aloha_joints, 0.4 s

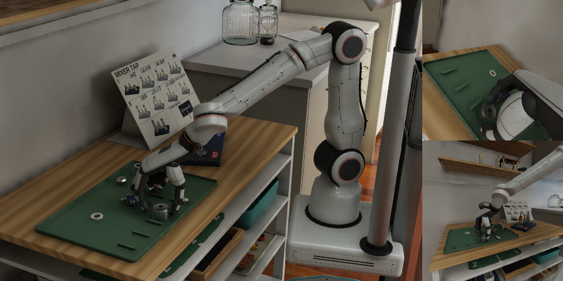R joints -31 -2 123 -42 35 43, 535 235 43, 0 0 -100, 100 6 0, 59, tips 21 27 177, 34 107 178, 9 107 178, -14 57 94, -30 55 85. Torso joints 296. Base. Camera 106 1601 857, 19 -90 -40, -98 -21 1
[-0.538, -0.033, 2.142, -0.740, 0.603, 0.756, 0.43, 0.021, 0.027, 0.177, 0.034, 0.107, 0.178, 0.009, 0.107, 0.178, -0.014, 0.057, 0.094, -0.030, 0.055, 0.085, 0.296, 0.000, 0.000, 0.000]

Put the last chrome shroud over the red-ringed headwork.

[-0.541, -0.028, 2.150, -0.755, 0.590, 0.781, 0.41, 0.021, 0.030, 0.177, 0.034, 0.104, 0.178, 0.009, 0.104, 0.178, -0.014, 0.057, 0.094, -0.030, 0.055, 0.085, 0.296, 0.000, 0.000, 0.000]
